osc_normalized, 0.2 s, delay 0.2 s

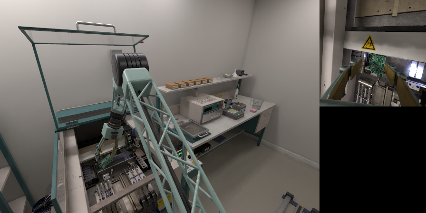R 909 33 118, 1 38 -92, -2 -92 -38, 90. Base. Head -35 22. Camera 56 157 816, 76 -53 -38, -57 -82 0

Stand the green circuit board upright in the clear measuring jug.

[0.002, 0.022, 0.039, 0.012, -0.002, -0.001, -0.02, 0.000, 0.000, 0.000, 0.000, 0.000]
